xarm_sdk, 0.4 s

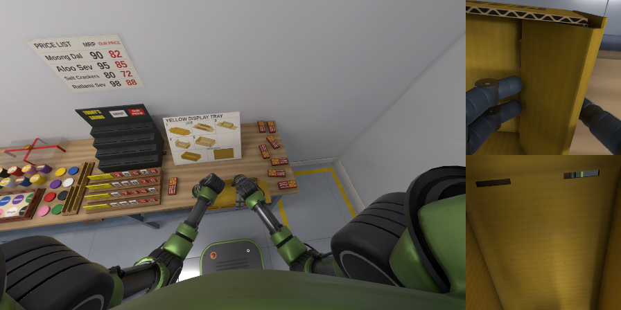R 416 -70 39, 0 14 -99, -100 1 0, 126, tips 0 -89 136, 12 86 139, -12 85 140. L 417 106 31, 12 -1 -99, 2 100 -1, 38, tips 0 29 146, 12 -27 146, -12 -26 146. Base. Camera 100 -9 945, 52 -6 -85, -12 -99 0
right.set_servo_cartesian([415.6, -69.6, 38.7, 179.9, 8.1, -90.8])
right.set_gripper_position(850)
right.move_thumb(0.0, -88.9, 136.4)
right.move_index(11.5, 86.3, 138.6)
right.move_middle(-11.5, 85.2, 139.7)
left.set_servo_cartesian([416.7, 106.2, 31.5, -179.5, 6.9, 179.1])
left.set_gripper_position(258)
left.move_thumb(0.0, 28.8, 145.8)
left.move_index(11.5, -26.9, 146.3)
left.move_middle(-11.5, -26.1, 146.5)
base.move(0.0, 0.0, 0.0)

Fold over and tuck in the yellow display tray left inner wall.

right.set_servo_cartesian([415.4, -69.3, 37.2, 180.0, 8.1, -90.8])
right.move_thumb(0.0, -87.2, 137.2)
right.move_index(11.5, 84.1, 139.9)
right.move_middle(-11.5, 83.2, 140.7)
left.set_servo_cartesian([416.8, 107.1, 28.7, -180.3, 6.9, 179.0])
left.set_gripper_position(236)
left.move_thumb(0.0, 24.5, 145.9)
left.move_index(11.5, -26.0, 147.3)
left.move_middle(-11.5, -26.2, 147.1)
base.move(0.1, 0.0, 0.0)
